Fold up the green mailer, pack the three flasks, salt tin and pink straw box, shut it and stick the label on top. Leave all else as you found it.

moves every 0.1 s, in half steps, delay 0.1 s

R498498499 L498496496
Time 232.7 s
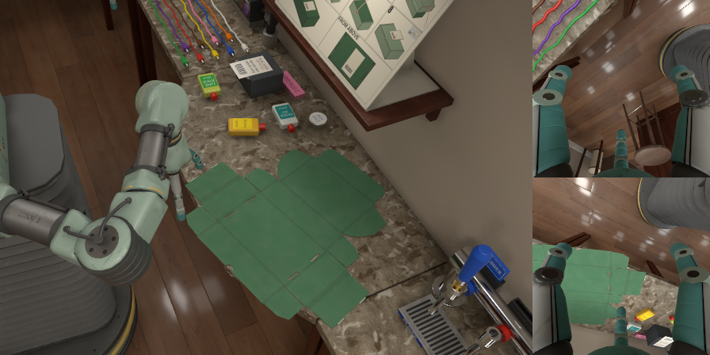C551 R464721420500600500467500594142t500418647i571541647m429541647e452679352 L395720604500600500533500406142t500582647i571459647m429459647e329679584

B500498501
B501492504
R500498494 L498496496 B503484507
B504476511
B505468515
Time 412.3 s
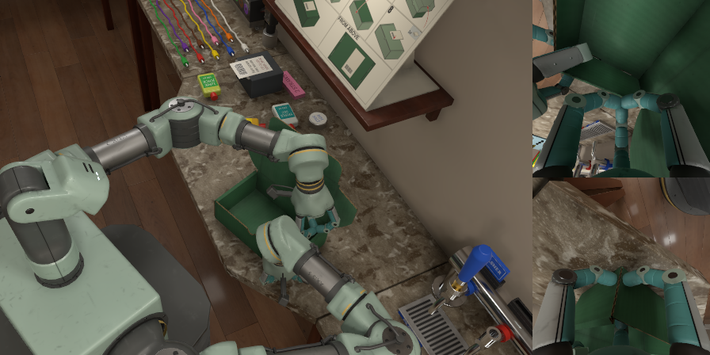C551 R529768394515596523414501551010t500485630i511505630m490506628e563711326 L545750412520597486477518596000t500508633i506496633m493497633e467698444

Ri498498498m506490493
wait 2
Rt500506495i499499499m503491495 L497506497500494500500
Rt500504497i501500501m501493498 L497514495500490500500
Rt500503498i503501502m500495499 L497518495
Ri497500497m500496499 L497514495500494500500
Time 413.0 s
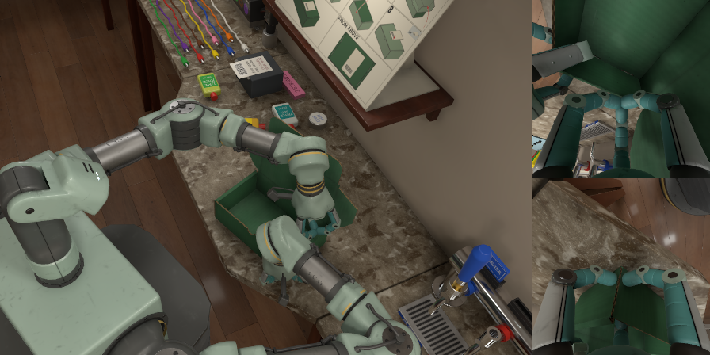C551 R529768394515596523414501551010t500484630i511504629m490506628e563711326 L546752411520597487474518595000t500508633i506496633m493497633e468700444

Rt500500499i501503500m497500502 L497510497
Rm496500502 L497508500
Rt500503499i500501501m499499502 L497508500i497502498
Rt500504500i498499501m501498501 L497508500
R497500500i498499500 L496510502
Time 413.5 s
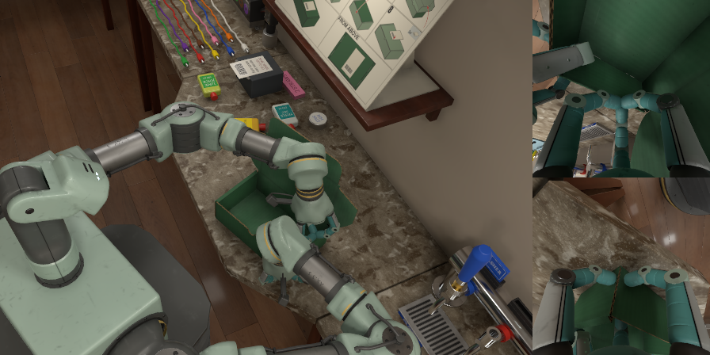C551 R529767394515596523414501551014t500483630i512507629m487507630e563711326 L546754411521597487473518594000t500508633i506496632m493497633e468701443

R497502500m502497499 L496514502
R497506500t500504498i498499499m503497498 L497520500t500494496i494504496m507503495
R496508502t500505498m503497498 L497526500t500492494i490506493m510505493
Rt500505497i497498498m504497498 L499534502t500491494m511506493
Rt500505498i497498497m503498499 L499540502
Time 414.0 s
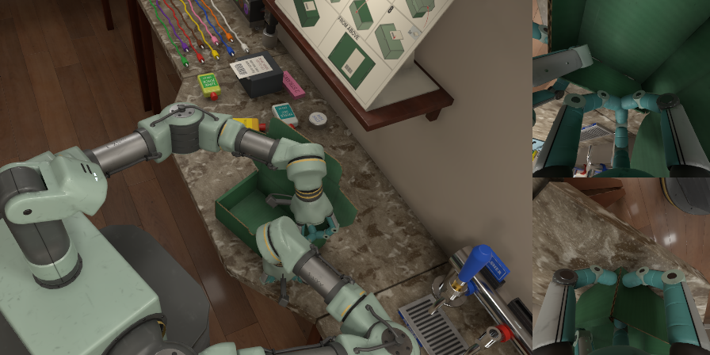C551 R529768394515596523414501551010t500485631i509505629m489506630e563711326 L545754411521597487473519594000t500507632i506496631m493497631e467702444

Ri496497496m503497499 L499540502i490507494m510505494
Ri496497496 Lt500492496i489508494
Ri496497496m502498499
R497502503t500507498i494496496m504497499
Ri494496496
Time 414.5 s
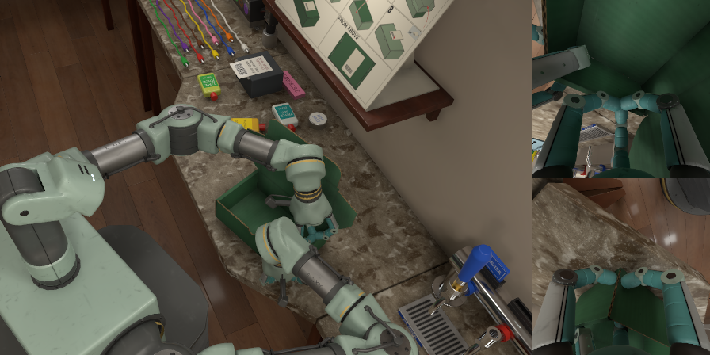C551 R529768394515596523414502551009t500484631i508504628m489505631e563712326 L545755411522597487473519594000t500506631i505495630m494496631e467703444

Ri494496495m503497499 Lt500496499i494505499m505503498
Lt500498500i497504500m502501500
hold
L498522499i498504500
L498500499t500499500
L492478504
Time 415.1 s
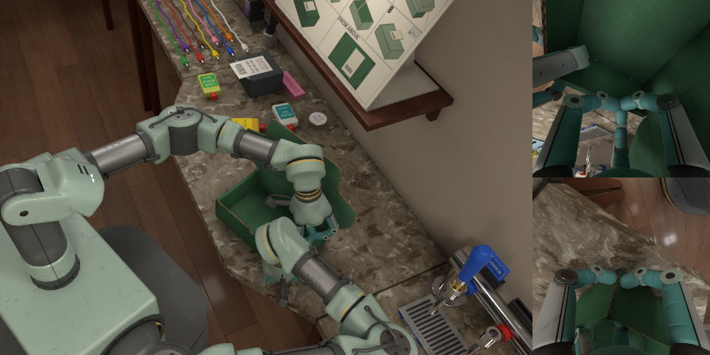C551 R529768394515596523414502551008t500485632i508503627m489505632e563712326 L545756411521597487473519594000t500506631i505495630m493496631e467703443

L481456510m502501500
R496502502500502500500 L455438519503498503500i498503499
R494500500500504500500m504497497 L421434525503498505500
R493500502500510500500 L390440528505496510500
R492498504500514500500 L376448529505496510500
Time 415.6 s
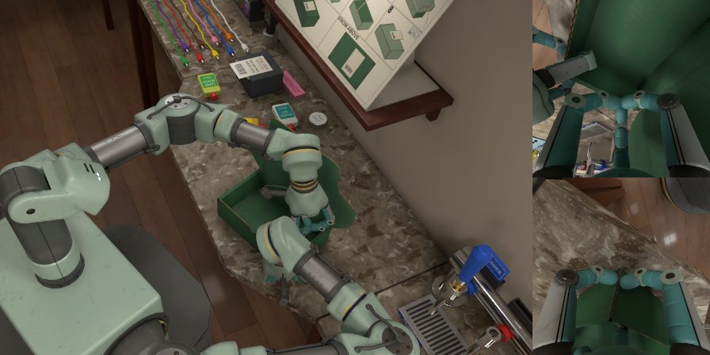C551 R529768395515596523414501551007t500486632i507503626m488506633e563712326 L540748413520597488472517594000t500507633i506496632m493496632e464697448

R490498505500518500500 L373454526507494511500m503501498
R491498508500522500500 L379458526507494511500
R491498508500522500500t500503499i498499500m503498498 L388460524505496512500
R492498506500520500500 L401464521504496511500
R493498505500516500500 L415470517502496510500
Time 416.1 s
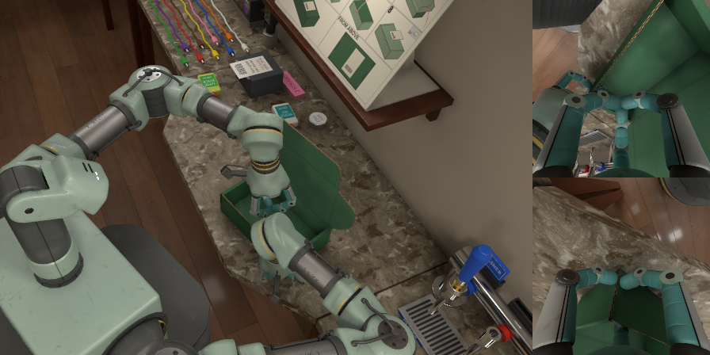C551 R528768396518596521421501561007t500486633i507503626m488506633e562712329 L516739419514599493468511594000t500507633i506496632m493496632e449690460

R495498503500512500500i497499498 L429474513502496507500
Ri497499499 L447482510503498505500
L468488504
hold
Li498502498
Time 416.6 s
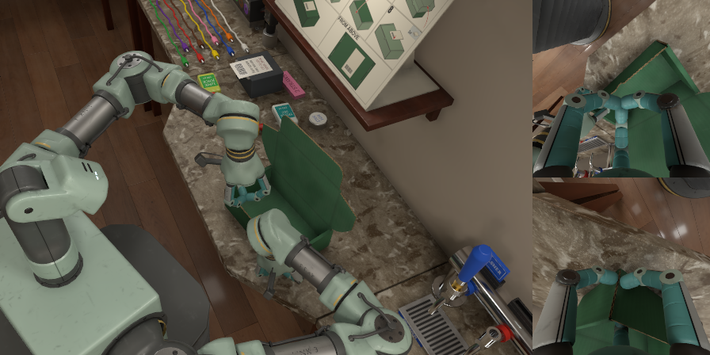C551 R527768397519596520426501567007t500486633i507503627m488507633e561713332 L503735422509599495465508593000t500507633i506496632m493496632e440686464

Lt500498498
hold
Rt500502499i498499499 L497494500
Rt500501500i499500500m501499500 L488480508i498502499
Rt500499500i501500500m499500500 L477466518
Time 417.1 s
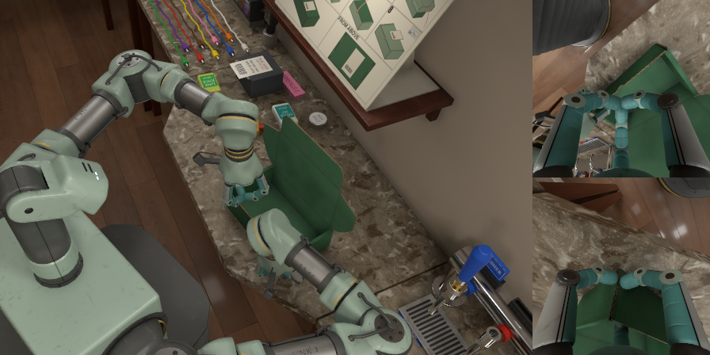C551 R527768397519596520426501567007t500486633i507503627m488507633e561713332 L502735422509600495465507593000t500508632i506496632m493496632e440686465

Rt500498500i502501500m498501500 L454472532500498503500
R498496499t500496500i503502501m497502500 L433488543502496504500
R498474499t500495500i504503501m496502500 L419504547503496505500
R498448499t500488500i512508503m488507499 L416512547503496505500
R498418499t500487500i514509504m488507500 L423514542502496504500m504501499
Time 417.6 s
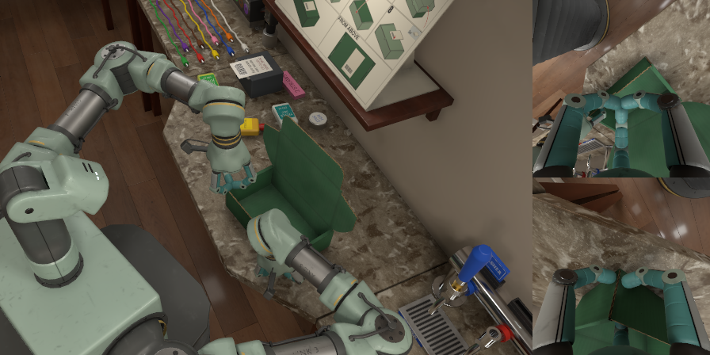C551 R527767396519596519426501567014t500482633i510505628m486508633e561712332 L494731429507600496464506593000t500508632i506496632m493496632e431683468

R500400494i513508504 L431512539502496504500
R505398475493502505500 L440512533502496504500
R513406453487504512500t500499500m499501500 L451508527502496504500m503501498
R520420436482504519500i502501501 L467506517
R523434426480506520500
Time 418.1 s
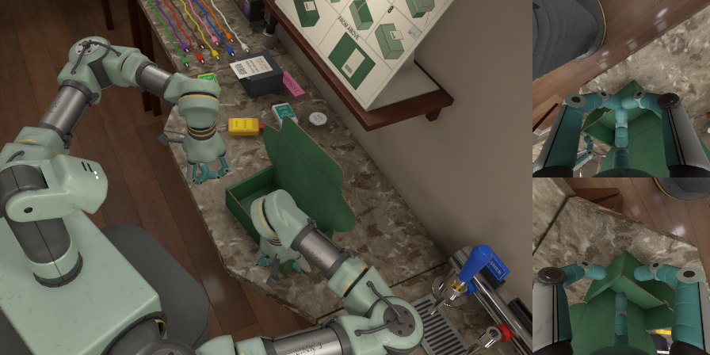C551 R528750394517597517427501568043t500470633i525514632m474515633e563700331 L480734437505600498461504592000t500508633i506496632m493496633e417684472

R522448427480504520500
R520456433482504519500
R516464443484504516500
R513468453488504514500
R510478469492502509500
